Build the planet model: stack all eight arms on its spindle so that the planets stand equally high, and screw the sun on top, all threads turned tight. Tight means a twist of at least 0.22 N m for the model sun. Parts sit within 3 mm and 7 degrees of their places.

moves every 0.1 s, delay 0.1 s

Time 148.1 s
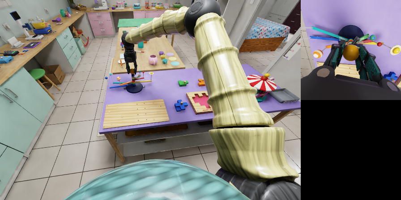C547 R465623449500600500597500475040e543519370

R501500498499554500500e486488493
R501500498500554500500
R501500498500554500500e483487492
R501500498500551500500
R501500498500539500500
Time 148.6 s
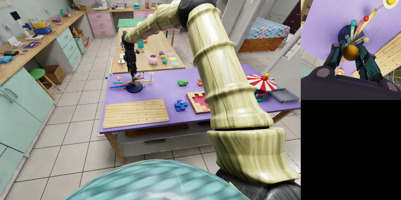C547 R465622449499600500535500406040e535513366

R501500498500527499500e491494496
R501500499500520499500
R501500499499518500500
R501500499499518500500
R501500498500520500500
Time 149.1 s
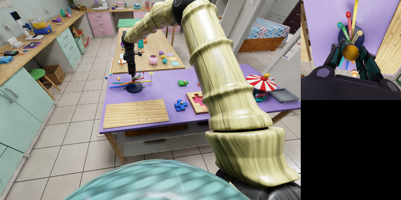C547 R465623449500600500495500400040e531511364

R500500498500532500500
R500500499499542500500e483494493
R500500499499531499500
hold
hold
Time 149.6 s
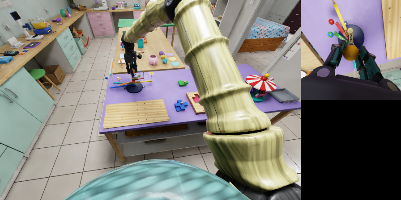C547 R465623449500600500449500414040e525508361

hold
R501500499500491500510
R501500499500480500500
R500500499499465500500e517508508
R500499499499452500500
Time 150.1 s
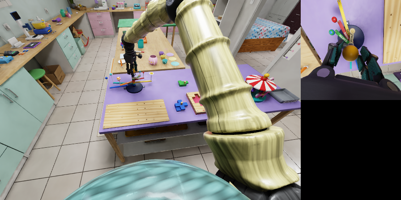C547 R465623449500600500476500403050e528510363

R500500500500446500500e523512510
R500499500500445500500
R500500500500444500500e520514510
R500499500500445500500
R500500500500445500500e518514508
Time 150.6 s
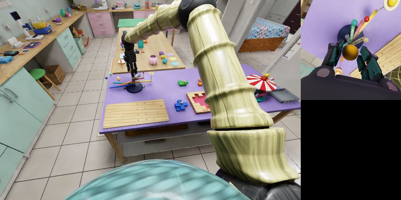C547 R465623449500600500570500429050e539516368

R499500499500445500500
R500500500500445500500e516515508
R500500499500444500500
R500500500500445500500e514515507
R499500500500445500500
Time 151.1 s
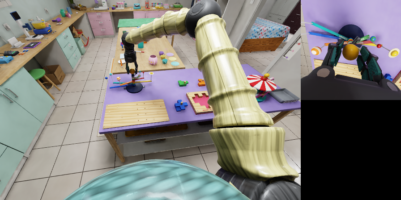C547 R465622449500600500597500524050e547523372

R500500500500445500500e511514506
R500499499500444500500
R500500499500446500500e510514505
R499500499500447500500
R499500500500447500500e508513504
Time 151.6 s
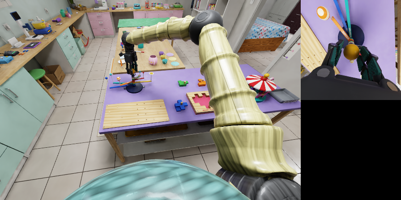C547 R465623448500600500531500595050e552530374

R500500500501447500500
R500500500501447500500e509512503
R500500499500447500500
R500500500500447500500
R500499500500448500500e505511503
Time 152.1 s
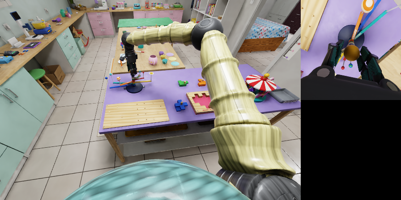C547 R465623449500600500438500579050e556536376

R499499499500448500500
R500501500500448500500e504511503
R499500500501447500500
R499500499500447500500e504510502
R500499499500457500500
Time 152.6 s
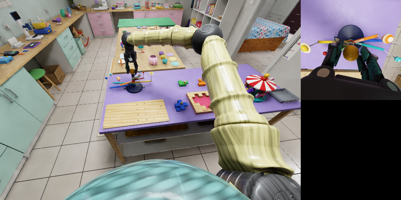C547 R465622449500600500400500493050e558541377

R500500500500478500500
hold
hold
R500499500500500500500
hold
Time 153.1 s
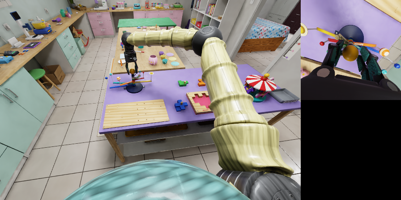C547 R465622449500600500404500473050e559542378

hold
R500500500500509500486
R500500499500520500500e500499500
R500500499500534500500
R501500499500546500500e497493499
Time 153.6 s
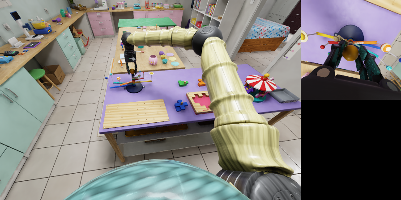C547 R465622449499600500400499501041e558541377

R501500499500552499500
R501500499500553500494e495491499
R501500499500554500500
R501500499499554500500e495491498
R501500499499554500500
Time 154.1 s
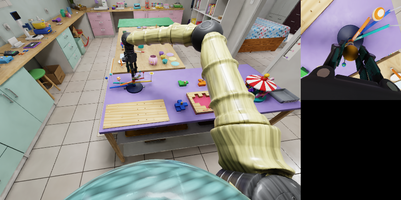C547 R464623449499600500445499583040e556536376

R502500499500553499500e494489497
R502500498499553499500
R502500498499551499500e493490497
R502500498499539499500
R502500498499525499500
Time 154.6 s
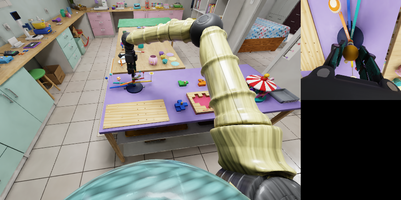C547 R464623449500600501530500595040e553531374

R502500498499519500500
R502500497499518500500
R502500497499518500500
R501500497499520499500e498497498
R501500497499532499500
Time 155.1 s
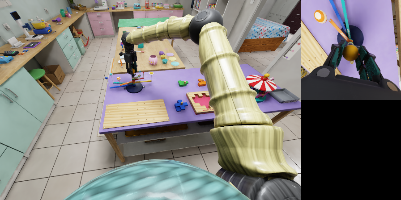C547 R465623449500600501561499579040e551528373

R501500497499546500500e492491497
R501500497499552500500
R501500497499554500500e490488495
R501500497499554500500
R501500497499553500500
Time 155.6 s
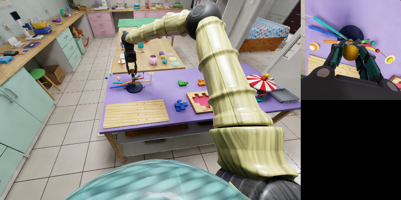C547 R465623449500600501600500500040e546522371

R500500497499553500500e488487493
R500500497500553500500
R500500498500553500500e486487493
R500500498500553500500
R500500498500554500500
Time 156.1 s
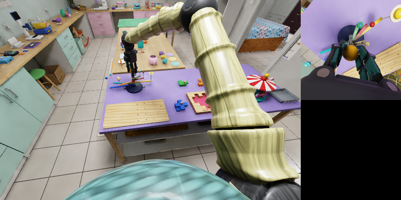C547 R465623449500600500556500417040e538515368

R500500498500554500500e482488491
R500500499500553500500
R500500499500553500500
R500500499500553500500e478489490
R499500499500550499500e470488486
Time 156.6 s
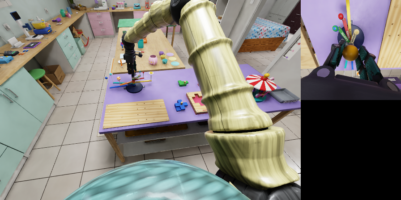C547 R465623449499600500462500408040e528509363

R500500499500532499500
R500500500500512499500e486496494
hold
R500499500500500500500
hold
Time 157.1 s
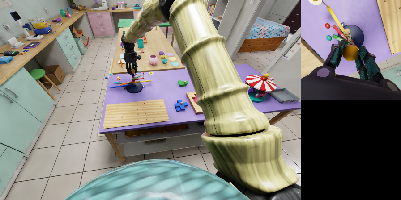C547 R465623449500600500437500422040e521507360

R500500500500498500510
R500500500500491500500
R500500500500481500500
R500500499500467500500
R500500499500455500500e521508509
R500500500500448500500
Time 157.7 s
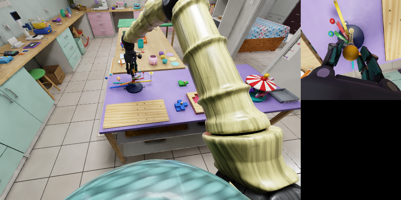C547 R465623449500600500469500405051e526509362

R500500500500447500500
R500499500500447500500e521511510
R500499499500448500500
R500500500500448500500e520513509
R500500500500448500500
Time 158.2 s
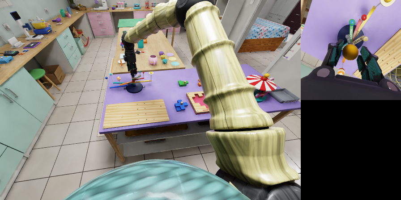C547 R465623449500600500562500421051e537514367

R500500500500447500500e517513508
R499500499500447500500
R499500500500448500500e515514507
R500500500500448500500
R500501500500447500500e514515507
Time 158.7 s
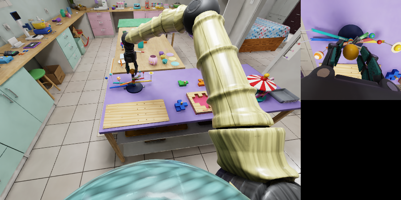C547 R465623449500600500600500507051e545522371

R500500499500447500500
R500500499500448500500e511514506
R499499500501448500500
R500500500501447500500e510513505
R500500500500447500500
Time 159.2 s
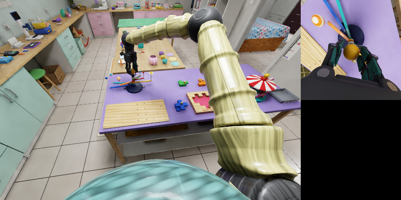C547 R465623449500600500550500587051e551528374

R500500499500448500500e508512504
R499500499500448500500
R500500500500447499500e507514504
R500499500500448500500
R500501499500448500500
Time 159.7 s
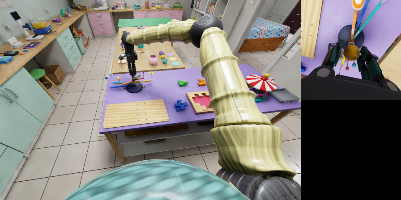C547 R465623449500600500456500590051e555535376

R500500500500448500500e506510502
R499500500500448500500
R499500500500447500500e506511502
R499499499501447500500
R500500499500451500500e505510502
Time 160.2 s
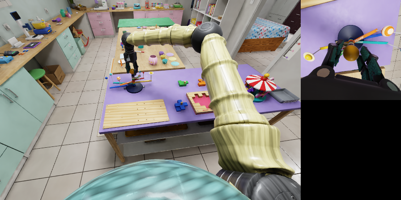C547 R465623449500600500401500514051e558540377

R500500499500469500500
hold
R500499500500498500500
R500499500
hold
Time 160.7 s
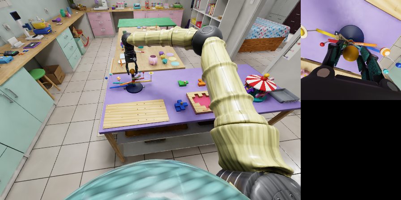C547 R465623449500600500403500476051e558542377

hold
hold
R500499500500509500486
R499499500500520500500
R499499499500534500500e498495499
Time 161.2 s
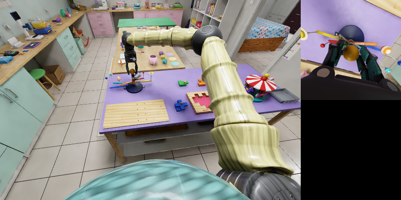C547 R465623449500600500400500490040e558541377

R500500499500546500500
R501500499500552500500e496491498
R501500499500553500494
R501500499500552500500e495490498
R501500499500550500500
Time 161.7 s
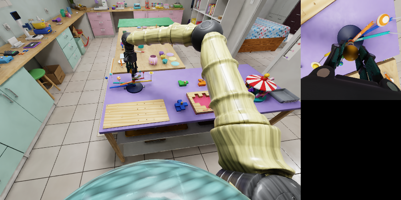C547 R465623449499600500431500573040e556536376

R501500499500539500500
R501500499500526499500e498497499
R501500499500519499500
R502500499500517500500
R502500498500517500500
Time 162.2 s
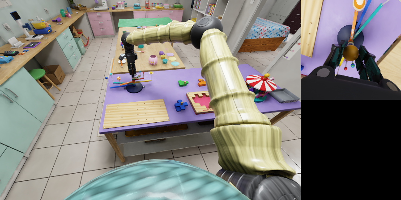C547 R464623449499600500476499597040e554533375

R501500498499520499500
R501500498499532499500
R501500498499545500500e494491497
R501500498499551500500
R502500498499553500500e492488496
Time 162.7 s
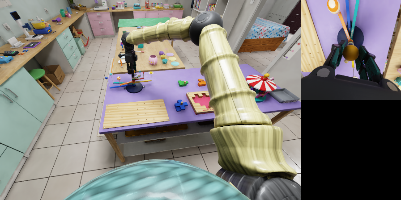C547 R464623449499600500540500592040e551529374

R501500498499553499500
R501500498499553499500e490488495
R501500498500553499500
R501500498500553500500e489486494
R501500498500553500500
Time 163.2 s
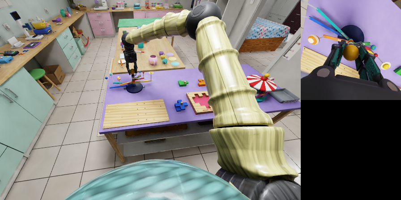C547 R465623449499600500598500518039e546522371

R501500498499553500500e487488494
R501500498499553500500
R501500498499553500500e485487493
R500500498499552499500
R500500498499552499500e482488492
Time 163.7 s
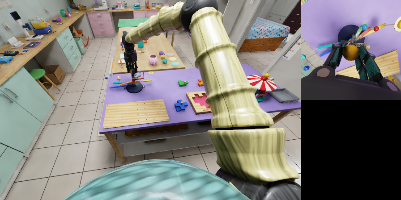C547 R465623449499600500570501429039e538515367

R500500498500553499500
R501500498500554499500e481489491
R501500499499553500500
R501500499499551500500
R501500499500538499500
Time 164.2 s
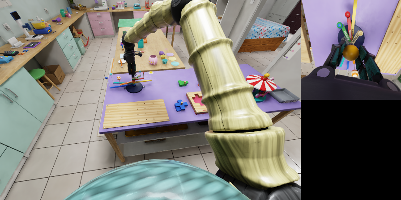C547 R465623449499600500480500402039e528509363

R500500499500525499500
R501500499500519500500e494497497
R501500499500517500500
R501500499500517500500
R501500499500516500500
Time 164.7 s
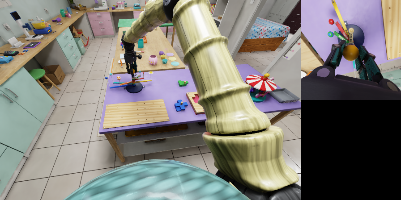C547 R465623449499600500445500417039e523507360

R500500499499510500500e490498496
hold
hold
R501499499500500500500
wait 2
R501499499500491499511
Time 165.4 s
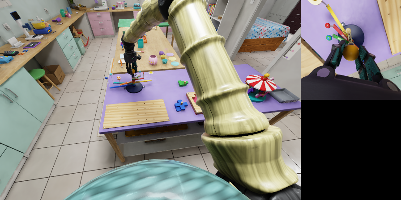C547 R465623449500600500437500422039e520507359

R501500499500480499500
R500500499500466500500e517505507
R499500499500454500500
R500500500500448500500
R500500500500447500500e523511511
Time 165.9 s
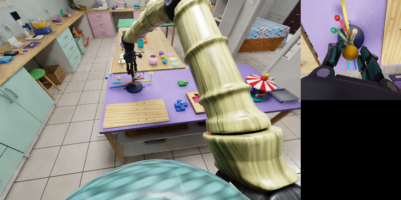C547 R465623448500600500489500401050e527509363

R500500500500448500500
R500500500500448500500e521512510
R499500499500448500500
R500500499500447499500e518514509
R500499500500447499500
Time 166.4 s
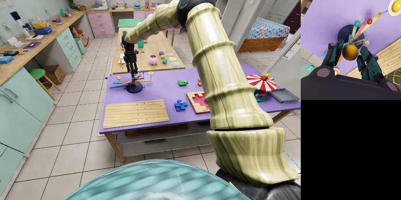C547 R465623448500600500576500435050e538515368

R500500500500447500500
R500500500499448500500e516514508
R499500499500448500500
R500500500500447500500
R499500499500447500500e512514506
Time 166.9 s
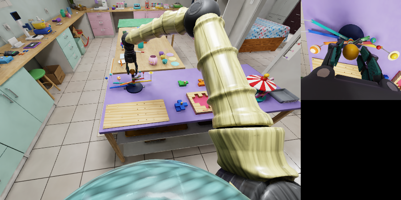C547 R465623449500600500596500527050e546522371

R500500499500447500500
R500500500500448500500e511514505
R500499500500448500500
R499500500500448500500e509514505
R499500500500447500500
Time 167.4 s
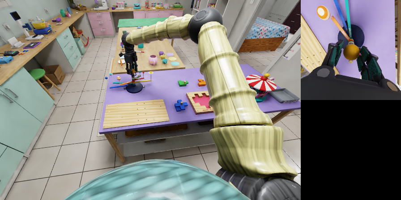C547 R465623449500600500531500595050e552529374

R500501499500447500500e508513504
R500500499500447500500
R500499500500447500500e507512503
R499500500501448500500
R500501500501447500500e507511503
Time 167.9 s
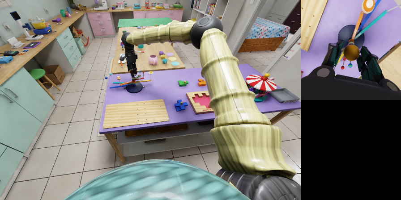C547 R465623449500600500438500579050e555536376

R500500499500447500500
R500500499500447500500e505511503
R499499500500447500500
R499499500500451500500e504510502
R500500500500469500500
